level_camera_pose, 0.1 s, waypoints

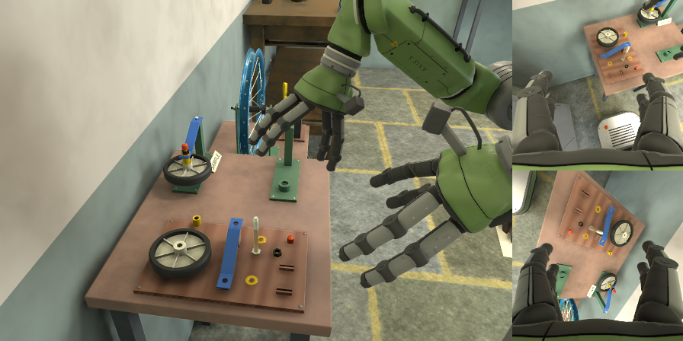R 63 346 566, -40 90 -15, -84 -43 -33, 126, tips 18 -74 147, 18 74 147, -18 74 147, -18 -74 147. L 138 306 338, -65 70 28, 44 5 90, 126, tips 18 74 147, 18 -74 147, -18 -74 147, -18 74 147. Base. Camera 1333, -1 56 83, 100 1 0
R516586391460590485416457467126t500500500i500500500m500500500r500500500 L534576335435570528544505590126t500500500i500500500m500500500r500500500 B500500500

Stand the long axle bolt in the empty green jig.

R513587391462592488421461452126 L535576335
